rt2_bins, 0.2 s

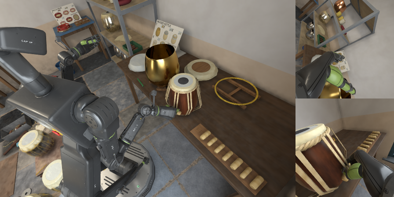R 376 -372 115, 75 -9 -66, -12 -99 0, 0, tips 17 47 121, 16 59 123, 7 45 63, -10 43 56, -22 42 51. L 489 161 491, 65 -75 12, -76 -63 17, 96, tips 15 12 123, 21 -106 124, 4 -106 125, -13 -107 122, -28 -104 102. Base. Camera -114 -544 821, 54 40 -74, 41 -89 -17

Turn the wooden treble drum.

0 140 124 128 127 128 126 254 128 129 127 128 128 128 128 128 128 128 128 128 128 128 128 127 128 128 128 128 128 0 128 128 128 128 128 128 128 128 128 128 128 128 128 128 128 128 128 128
